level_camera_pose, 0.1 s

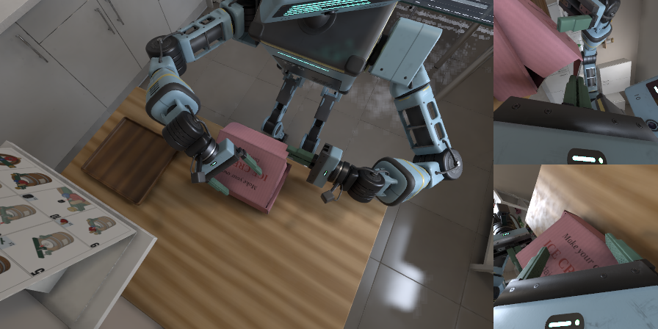R -54 608 188, 57 74 -35, -81 47 -34, 107. L 84 584 262, -88 -2 47, 23 -88 41, 2. Base. Camera 717, -6 93 36, 100 6 0
R486652297557574465419547466107 L521646316412498547523412541002 B500500500

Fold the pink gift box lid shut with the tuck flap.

R487653297558574466419548466107 L521645316412499548519407532024
